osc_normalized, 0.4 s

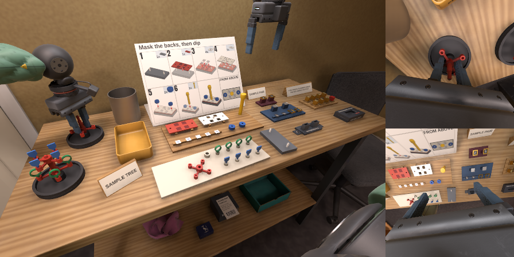R 574 -547 266, 0 0 -100, 0 -100 0, 110. L 738 45 49, 0 0 -100, -67 74 0, 29. Camera 137 -46 390, 71 -39 -58, -48 -88 0

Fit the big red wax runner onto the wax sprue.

[0.000, 0.000, 0.000, 0.000, 0.000, 0.000, -1.00, 0.003, -0.002, 0.080, 0.000, 0.000, 0.000, 0.48]
